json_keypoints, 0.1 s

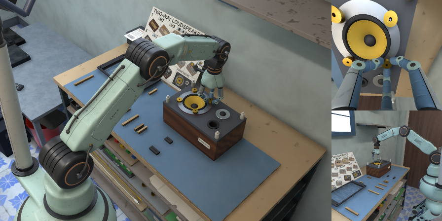R 626 2 155, 0 0 -100, 89 -45 0, 17, tips 0 -16 146, 14 8 146, -15 9 146. Base. Camera -233 -644 1115, 49 52 -70, 73 -68 0
{"arm": {"points": [625.9, 1.5, 275.1, 609.4, 10.3, 155.1, 642.3, -6.3, 155.1], "thumb": [0.0, -15.9, 145.8], "index": [14.5, 8.0, 146.5], "middle": [-14.5, 8.7, 146.2]}, "base": [0.0, 0.0, 0.000]}

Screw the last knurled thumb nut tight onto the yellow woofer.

{"arm": {"points": [625.2, 2.1, 276.2, 619.4, 11.7, 156.2, 631.5, -6.9, 156.2], "thumb": [0.0, -7.3, 141.7], "index": [1.1, 0.4, 138.9], "middle": [-3.0, 0.4, 139.9]}, "base": [0.0, 0.1, 0.000]}
